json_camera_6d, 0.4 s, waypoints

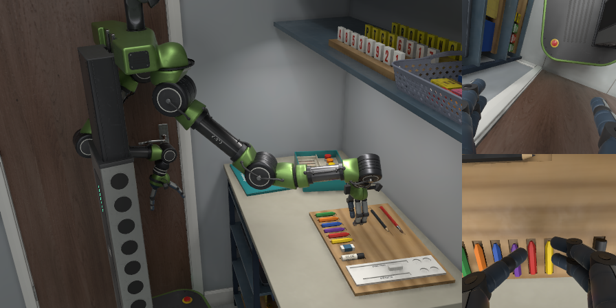R 432 221 1706, 4 91 41, 20 39 -90, 29, tips 0 -23 145, 12 23 147, -12 23 147. L -289 212 2224, 23 85 47, -89 39 -26, 126, tips 0 75 145, 12 -74 147, -12 -74 147. Base. Camera 1857, -4 -91 -41
{"right": {"position": [0.432, 0.221, 1.706], "rotation": [0.979, -0.121, 0.164, 0.199, 0.390, -0.899], "gripper": 0.029, "thumb": [0.000, -0.023, 0.145], "index": [0.012, 0.023, 0.147], "middle": [-0.012, 0.023, 0.147]}, "left": {"position": [-0.289, 0.212, 2.224], "rotation": [0.401, 0.359, -0.843, -0.886, 0.387, -0.256], "gripper": 0.126, "thumb": [0.000, 0.075, 0.145], "index": [0.012, -0.074, 0.147], "middle": [-0.012, -0.074, 0.147]}, "base": [0.000, 0.000, 0.000]}

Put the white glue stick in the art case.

{"right": {"position": [0.432, 0.221, 1.706], "rotation": [0.979, -0.120, 0.164, 0.199, 0.389, -0.900], "gripper": 0.029, "thumb": [0.000, -0.023, 0.145], "index": [0.012, 0.022, 0.146], "middle": [-0.012, 0.023, 0.146]}, "left": {"position": [-0.289, 0.212, 2.224], "rotation": [0.401, 0.359, -0.843, -0.886, 0.387, -0.256], "gripper": 0.126, "thumb": [0.000, 0.075, 0.145], "index": [0.012, -0.074, 0.147], "middle": [-0.012, -0.074, 0.147]}, "base": [-0.005, 0.002, -0.061]}
